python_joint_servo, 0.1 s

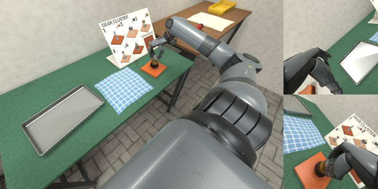R joints 7 77 0 86 97 -65 -36, 543 -534 930, 1 0 -100, 87 50 1, 30, tips 17 22 123, 26 69 125, 6 68 125, -14 63 121. L joints 105 108 -82 125 -87 70 -137, 459 232 1134, 0 0 -100, -100 0 0, 96, tips 17 13 122, 29 -106 123, 6 -107 125, -18 -107 121. Torso joints 631. Base. Camera 106 -48 1377, 46 -39 -80, -65 -76 0
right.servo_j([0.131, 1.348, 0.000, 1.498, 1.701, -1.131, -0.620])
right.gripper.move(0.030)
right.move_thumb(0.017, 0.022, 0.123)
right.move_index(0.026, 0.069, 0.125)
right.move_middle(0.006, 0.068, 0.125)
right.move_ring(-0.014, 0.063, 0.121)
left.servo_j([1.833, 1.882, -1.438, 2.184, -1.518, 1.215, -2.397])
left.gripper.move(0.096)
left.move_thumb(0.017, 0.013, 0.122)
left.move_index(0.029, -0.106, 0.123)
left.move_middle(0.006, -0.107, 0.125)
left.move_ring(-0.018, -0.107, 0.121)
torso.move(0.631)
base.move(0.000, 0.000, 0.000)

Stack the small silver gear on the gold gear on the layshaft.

right.servo_j([0.126, 1.329, -0.011, 1.493, 1.688, -1.114, -0.631])
right.gripper.move(0.015)
right.move_thumb(0.019, 0.037, 0.120)
right.move_index(0.025, 0.059, 0.123)
right.move_middle(0.006, 0.064, 0.123)
